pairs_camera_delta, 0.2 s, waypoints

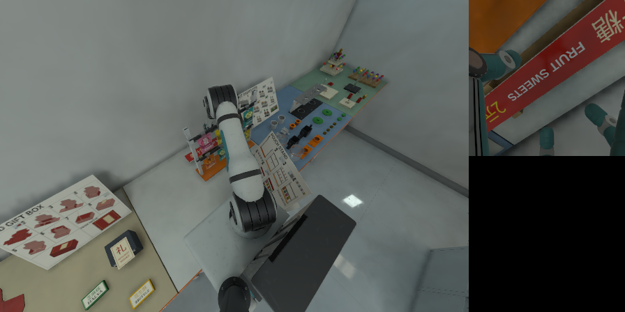R -140 -163 1107, -1 59 81, -61 -64 46, 91, tips 0 -54 146, 113 -36 129, 31 43 146, -32 44 147, -112 -36 130. Base. Camera 959, 0 -57 -82

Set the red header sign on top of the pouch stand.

position x=-17 y=+39 z=+50 rotation rx=+2.0 ry=-1.8 rz=-2.0 grip=+1 thumb thumb_x=+0 thumb_y=+0 thumb_z=+0 index index_x=+0 index_y=+0 index_z=+0 middle middle_x=+0 middle_y=+0 middle_z=+0 ring ring_x=+0 ring_y=-1 ring_z=+0 little little_x=-1 little_y=+0 little_z=-1 | base forward=+1 left=+0 turn_left=+0.0
